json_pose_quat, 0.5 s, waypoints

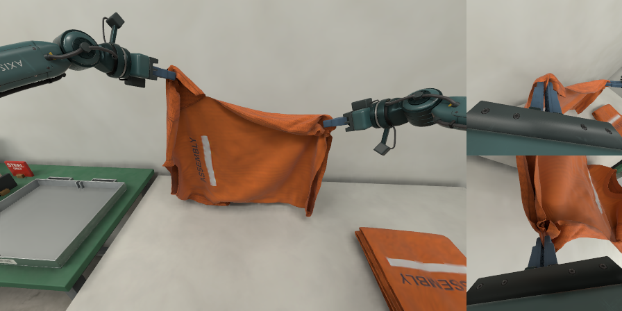R 684 -253 1206, 70 56 -43, -62 78 1, 4. L 684 213 1336, 80 -52 -30, -54 -84 1, 5. Base. Head 3 30. Camera 120 5 1411, 86 5 -50, 5 -100 0
{"right": {"position": [0.684, -0.253, 1.206], "rotation": [0.502, -0.278, 0.800, 0.178], "gripper": 0.004}, "left": {"position": [0.684, 0.213, 1.336], "rotation": [0.172, 0.775, -0.226, 0.565], "gripper": 0.005}, "base": [0.000, 0.000, 0.000], "head": [0.053, 0.523]}

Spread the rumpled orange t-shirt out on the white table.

{"right": {"position": [0.632, -0.254, 1.158], "rotation": [0.471, -0.311, 0.804, 0.184], "gripper": 0.000}, "left": {"position": [0.630, 0.213, 1.282], "rotation": [0.181, 0.787, -0.262, 0.528], "gripper": 0.000}}
